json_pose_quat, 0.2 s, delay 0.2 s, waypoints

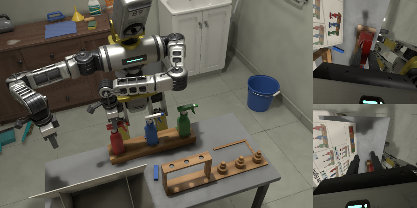R 370 -411 282, 0 1 -100, -97 -24 0, 34. L 298 -160 221, 0 0 -100, -100 1 0, 21. Base. Camera 1187 -176 1101, -72 18 -67, 29 95 -6
{"right": {"position": [0.370, -0.411, 0.282], "rotation": [0.003, -0.789, 0.615, 0.002], "gripper": 0.034}, "left": {"position": [0.298, -0.160, 0.221], "rotation": [0.002, 0.703, -0.712, 0.001], "gripper": 0.021}, "base": [0.000, 0.000, 0.000]}

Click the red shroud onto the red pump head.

{"right": {"position": [0.370, -0.410, 0.282], "rotation": [0.004, -0.789, 0.615, 0.001]}, "left": {"position": [0.299, -0.160, 0.220], "rotation": [0.001, 0.703, -0.712, 0.002], "gripper": 0.044}}
